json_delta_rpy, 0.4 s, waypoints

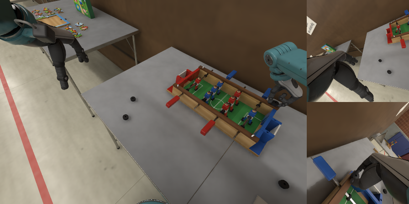R 572 -484 97, 0 1 -100, -54 -84 -1, 10, tips 16 30 124, 15 64 125, 7 45 62. L 448 244 319, -3 0 -100, -100 0 3, 96, tips 15 12 123, 21 -106 124, 4 -106 125. Base. Camera 161 6 555, 63 5 -77, 8 -100 0

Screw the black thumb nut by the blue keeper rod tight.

{"right": {"position": {"x": 0.6, "y": 0.4, "z": 1.2}, "rotation": {"roll": 0.0, "pitch": 0.1, "yaw": 2.0}, "grip": 0.12, "thumb": {"thumb_x": 0.1, "thumb_y": -1.0, "thumb_z": 0.0}, "index": {"index_x": 1.0, "index_y": 1.3, "index_z": 0.2}, "middle": {"middle_x": 0.0, "middle_y": 0.1, "middle_z": 0.0}}, "left": {"position": {"x": -0.4, "y": 0.3, "z": 0.0}}}
